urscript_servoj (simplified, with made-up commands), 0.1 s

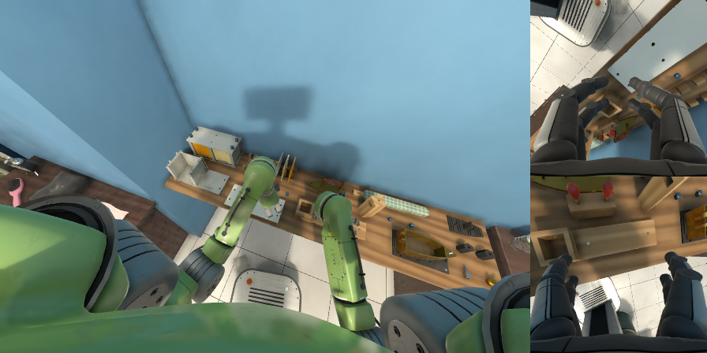R joints -15 -54 68 94 115 121 -104, 377 -219 981, 25 -33 -91, -34 -91 24, 126, tips 18 -74 147, 18 74 147, -18 74 147, -18 -74 147. L joints -24 -29 58 91 66 -151 -57, 388 41 1002, 8 -11 -99, 82 57 0, 28, tips 18 22 147, 18 -22 147, -18 -22 146, -18 23 147. Torso joints 816. Base. Camera 101 10 1650, 54 9 -84, 17 -99 0
right: servoj([-0.2638, -0.9374, 1.1873, 1.6403, 2.0122, 2.1203, -1.8106])
right: rq_move(0)
right: set_thumb([0.018, -0.074, 0.147])
right: set_index([0.018, 0.074, 0.147])
right: set_middle([-0.018, 0.074, 0.147])
right: set_ring([-0.018, -0.074, 0.147])
left: servoj([-0.4221, -0.5065, 1.0209, 1.5911, 1.1583, -2.6272, -0.9887])
left: rq_move(198)
left: set_thumb([0.018, 0.022, 0.147])
left: set_index([0.018, -0.022, 0.147])
left: set_middle([-0.018, -0.022, 0.146])
left: set_ring([-0.018, 0.023, 0.147])
set_torso([0.816])
set_base([0.000, 0.000, 0.0000])

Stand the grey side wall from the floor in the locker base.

right: servoj([-0.2398, -0.9060, 1.1842, 1.6083, 2.0264, 2.1115, -1.8259])
left: servoj([-0.4210, -0.4686, 1.0091, 1.5551, 1.1551, -2.6226, -0.9932])
left: set_thumb([0.018, 0.023, 0.147])
left: set_ring([-0.018, 0.022, 0.147])
set_base([-0.032, 0.021, -0.0332])
